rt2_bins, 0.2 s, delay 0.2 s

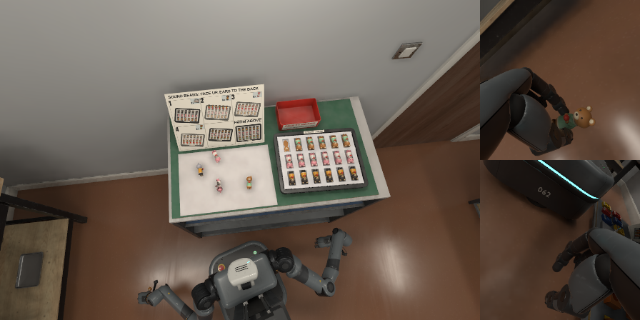R 19 -553 172, 0 0 -100, 33 94 0, 16, tips 17 24 123, 26 69 125, 6 44 75, -13 40 67. L 186 632 140, 0 0 -100, -25 -97 0, 7, tips 16 -29 123, 25 -61 125, 6 -44 64, -13 -42 57. Base. Camera 129 -20 2093, 33 -13 -93, -39 -92 -1

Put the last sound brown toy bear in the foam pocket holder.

0 128 128 133 128 128 128 212 128 128 128 128 128 128 128 128 128 128 128 128 128 128 133 128 128 128 255 128 128 128 128 128 128 128 128 128 128 128 128 128 128 128
